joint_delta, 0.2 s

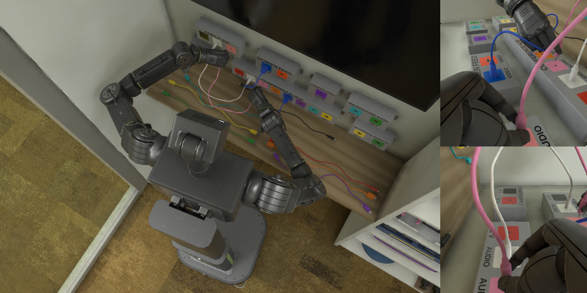R joints 22 25 -51 101 8 -23 -24, 542 4 995, 79 8 -61, 16 93 33, 1, tips 12 30 104, 13 50 106, 6 38 54, -8 36 48, -18 34 44. L joints 45 53 -45 108 81 -45 -79, 569 154 1144, 76 -13 -64, 16 99 0, 1, tips 13 -30 104, 13 -48 106, 6 -38 53, -9 -35 47, -18 -35 43. Torso joints 879. Base. Camera -195 -247 2504, 28 19 -94, 38 -92 -7

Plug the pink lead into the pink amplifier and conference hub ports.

R526508483488537499504499t500508498i501493498m500500500l500500500 L507490499484510494484499t502485494i503517494m500500500r500500500l500500500 B500500500
